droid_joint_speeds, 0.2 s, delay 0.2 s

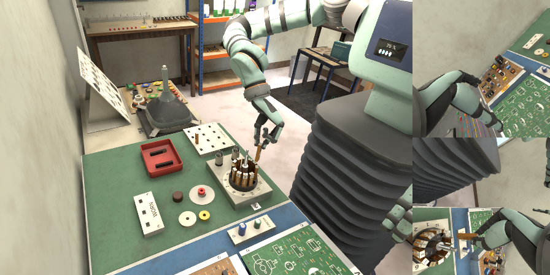R joints 51 55 -60 119 103 -63 -47, 371 -79 184, 35 14 -93, -49 87 -5, 1, tips 13 27 105, 14 44 106, 6 37 60. L joints 54 83 -44 139 88 -95 100, 397 244 316, 0 0 -100, -100 0 0, 81, tips 13 10 103, 18 -89 104, 3 -90 105. Torso joints 329. Base. Camera 715 301 562, -36 -72 -59, -90 43 2

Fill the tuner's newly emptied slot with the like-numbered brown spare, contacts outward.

[-0.05, -0.03, -0.02, -0.05, -0.04, 0.03, -0.06, 1.00, 0.000, 0.000, 0.000, 0.000, 0.000, 0.000, 0.000, 0.000, 0.000, 0.00, 0.00, 0.00, 0.00, 0.00, 0.00, 0.00, 0.00, 0.000, 0.000, 0.000, 0.000, 0.000, 0.000, 0.000, 0.000, 0.000, 0.000, 0.000, 0.000, 0.00]
